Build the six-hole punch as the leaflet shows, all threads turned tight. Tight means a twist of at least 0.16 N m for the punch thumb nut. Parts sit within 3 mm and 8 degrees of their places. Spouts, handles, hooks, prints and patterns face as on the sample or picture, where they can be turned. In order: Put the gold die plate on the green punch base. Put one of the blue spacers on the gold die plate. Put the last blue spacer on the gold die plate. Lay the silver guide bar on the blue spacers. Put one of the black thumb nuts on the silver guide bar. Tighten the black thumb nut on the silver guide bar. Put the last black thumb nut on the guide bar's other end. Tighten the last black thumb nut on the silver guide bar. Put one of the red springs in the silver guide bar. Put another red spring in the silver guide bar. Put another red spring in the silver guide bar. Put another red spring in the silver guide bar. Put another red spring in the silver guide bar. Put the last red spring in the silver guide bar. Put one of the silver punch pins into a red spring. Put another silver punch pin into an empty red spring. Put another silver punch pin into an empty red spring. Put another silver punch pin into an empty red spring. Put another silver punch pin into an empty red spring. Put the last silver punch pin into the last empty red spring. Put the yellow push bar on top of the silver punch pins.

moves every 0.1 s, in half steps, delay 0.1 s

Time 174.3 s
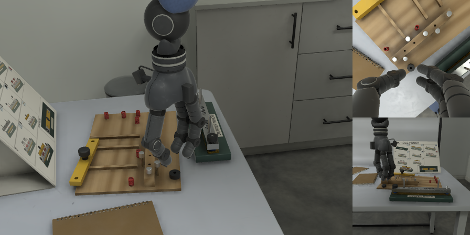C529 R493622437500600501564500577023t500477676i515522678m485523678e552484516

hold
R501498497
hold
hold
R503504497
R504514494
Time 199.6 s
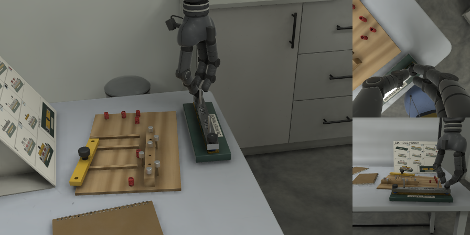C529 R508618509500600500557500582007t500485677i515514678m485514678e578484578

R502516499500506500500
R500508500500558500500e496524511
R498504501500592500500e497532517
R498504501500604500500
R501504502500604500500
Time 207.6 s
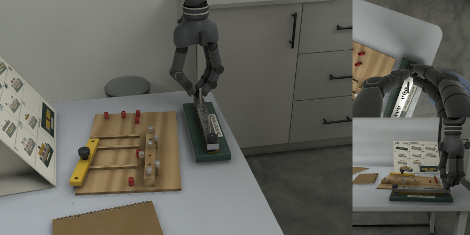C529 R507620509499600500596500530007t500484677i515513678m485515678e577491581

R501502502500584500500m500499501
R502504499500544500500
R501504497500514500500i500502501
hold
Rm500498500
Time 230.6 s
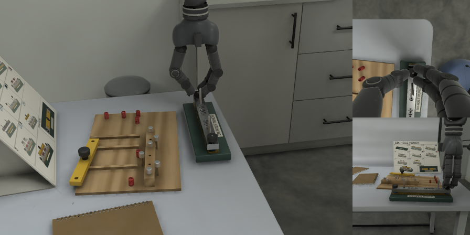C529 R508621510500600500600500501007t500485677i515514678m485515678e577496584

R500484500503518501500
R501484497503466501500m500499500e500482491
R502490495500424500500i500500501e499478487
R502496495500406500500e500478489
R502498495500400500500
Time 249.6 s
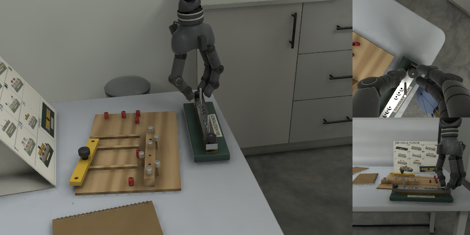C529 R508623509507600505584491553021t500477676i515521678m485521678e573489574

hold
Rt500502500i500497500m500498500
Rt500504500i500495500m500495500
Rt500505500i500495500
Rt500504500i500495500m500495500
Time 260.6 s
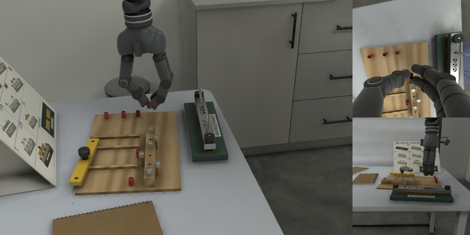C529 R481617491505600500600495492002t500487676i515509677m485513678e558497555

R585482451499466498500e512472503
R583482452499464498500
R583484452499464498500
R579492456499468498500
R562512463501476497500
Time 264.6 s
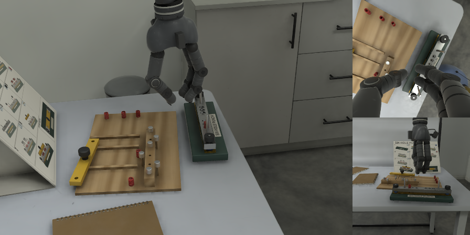C529 R494611482506600503590493544015t500481677i515517678m485518678e562485551

R400510545501484502500e475520459
R400510545502482504500
R401510544502482504500
R403514543501482502500
R407518542501484502500
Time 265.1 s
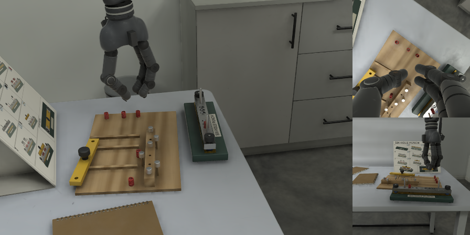C529 R467613495506600504582493557015t500481677i515517678m485518678e555490540

R425530534502486504500
R449542523502490504500e472566471
R473540512502494504500e480560489
R491532504
R499516498
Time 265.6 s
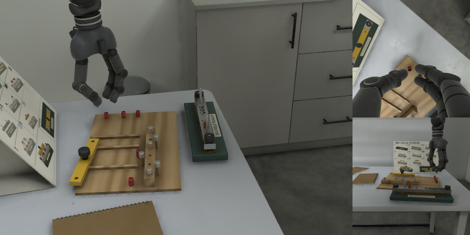C529 R449622503505600504575494566015t500481677i515517678m485518678e548502531

hold
hold
hold
R504508498
R504518498
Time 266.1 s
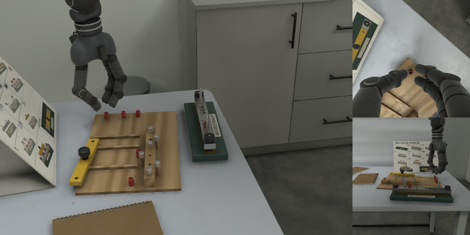C529 R449624503504600505575494566015t500481677i515517678m485518678e548504531

R503524497
R501520497
R503518497
R502512499
R502506499
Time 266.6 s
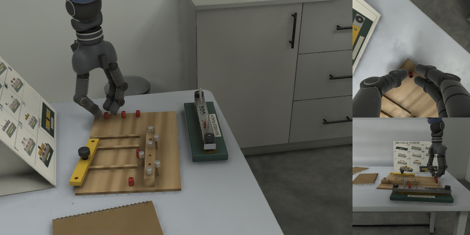C529 R449630503504600505575494566015t500481677i515517678m485518678e547507531

hold
hold
Rt500505500i500495500m500494500
hold
Rt500505500i500495500m500494500
Rt500505500i500494500m500494500
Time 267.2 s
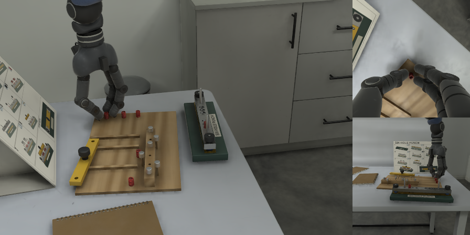C529 R449631503504600505575494566008t500484677i515515678m485515679e547508531

Rt500502500i500495500m500498499
Rt500499500i500495500m500499499
Rt500502499i500500499m500497498
hold
R504492498t500503499i500501499m500496499
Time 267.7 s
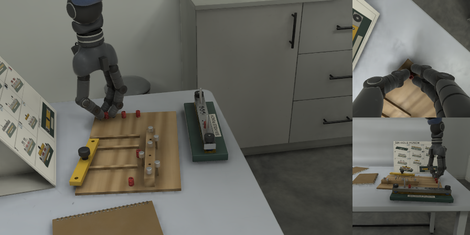C529 R449631503504600505575494566002t500486677i515508678m485513678e547508531

R504480498
R508460494
R519442489500502500500
R544440480500504500500
R575450471500506500500
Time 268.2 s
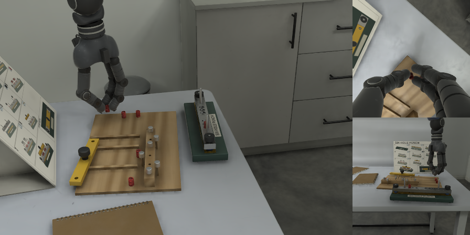C529 R451624502504600505575494566002t500486676i515509677m485512679e549502533

R595466462501508497500
R600478459501510497500
R601484457499510498500
R603484456499508498500
R604484458499508498500e522484538
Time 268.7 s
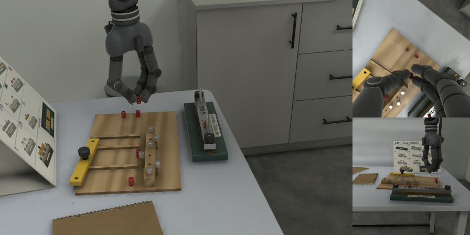C529 R474616493504600505580494560002t500486676i515509677m485512679e557492547

R603484456499510498500e519488533
R602486459498510496500e518492529
R601490457498508496500e513496525
R587504463499508498500
R568522470499506498500
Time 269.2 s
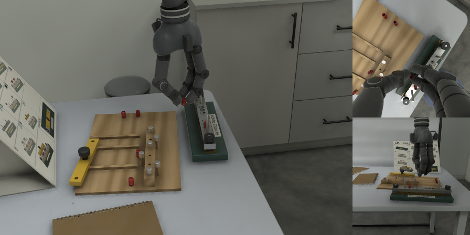C529 R501613482504600504584495553002t500486676i515509677m485512679e563487557

R544536480498504496500
R521532488
R506520495
R504508498
hold
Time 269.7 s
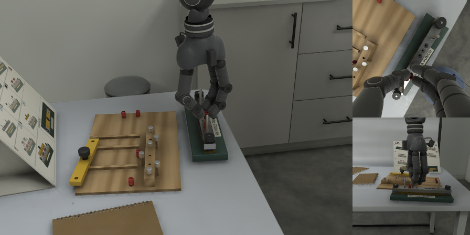C529 R511620477505600503586494551002t500486676i515509677m485512679e562492559

hold
R501498497
hold
hold
R501498497
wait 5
R498502496
R496506495
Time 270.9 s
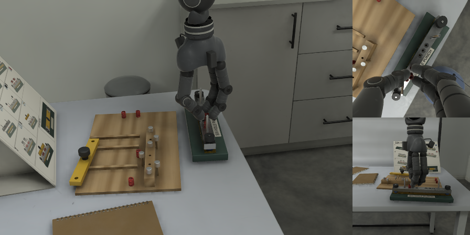C529 R511620477505600503586494551002t500486676i515509677m485512679e562493559

R498508495
R501506497
hold
hold
R501498497
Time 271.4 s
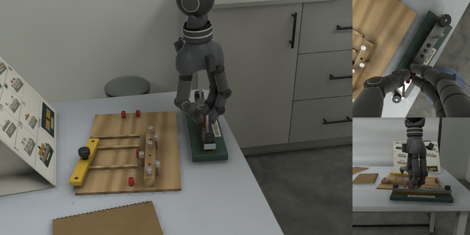C529 R510622477505600503586494551002t500486676i515509677m485512679e561494558

hold
Rm500497499
Rt500501500m500499500
Rt500499500i500501500m500501500
R499496498t500498500i500503500m500502500
Rt500496500i500504500m500504500
Rt500495500i500505500m500505500
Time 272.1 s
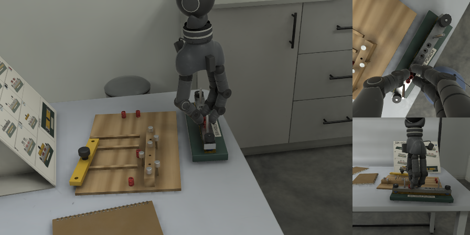C529 R510622477505600503586494551004t500485677i515510677m485513679e561494558

Ri500505501
Rt500498500i500505501
R502496499
R502486499m500500499
R502472499
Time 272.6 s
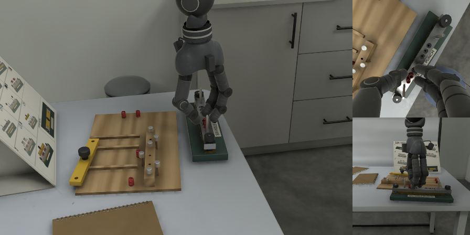C529 R510622477505600503586494551014t500481677i515517678m485518679e561494558

R495454502503498501500
R481446511503494501500e512464492
R454456525500484500500e508470490
R431474542499474498500
R417494550500468500500
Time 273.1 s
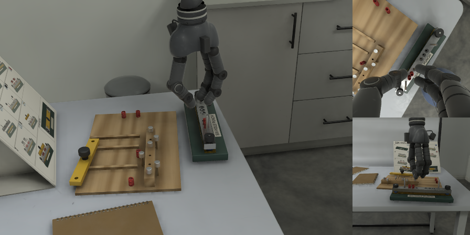C529 R505612480505600504583494556014t500481677i515517678m485518678e564487558

R412506553501468502500
R415512554501468502500
R415514554501468502500e482510471
R416518553501470502500
R423522548501472502500
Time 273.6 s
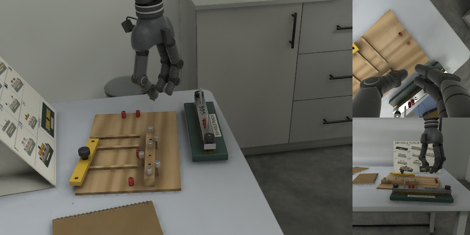C529 R482613495504600505563493577014t500481677i515517678m485518678e561487552

R440534538501476502500
R462542523502482504500
R481540511
R495528502
R501514497
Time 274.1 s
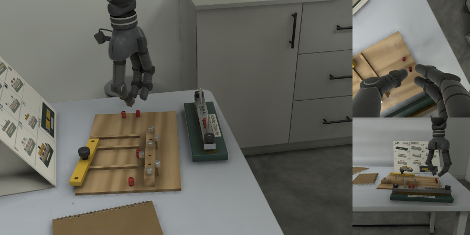C529 R468622504503600506548493587014t500481677i515517678m485518678e556493547

hold
hold
hold
hold
R502506499
R503518501
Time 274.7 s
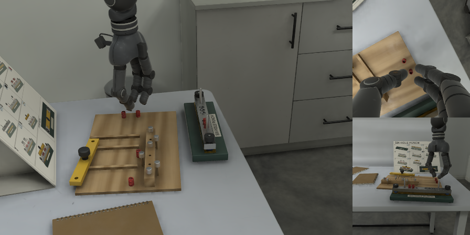C529 R468624504502600506548494587014t500481677i515517678m485518678e556494548

R503522501
R500520500
R501516497
R501512497
R502506499500498500500
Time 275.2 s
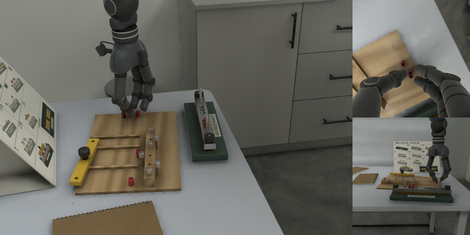C529 R468630504502600506548494587014t500481677i515517678m485518678e555498548

hold
hold
hold
R501498497t500504500i500496500m500496500
Rt500505500i500495500m500495500
Rt500505500i500495500
